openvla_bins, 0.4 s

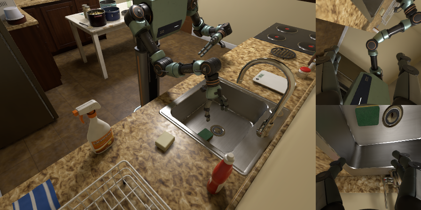R 289 40 867, 23 90 37, 80 -39 46, 106, tips 0 -62 145, 12 61 147, -12 61 147. L 315 -373 1156, -69 66 -31, 18 -25 -95, 126, tips 0 75 145, 12 -74 147, -12 -74 147. Camera 1608, -1 -72 -69

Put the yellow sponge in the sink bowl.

done
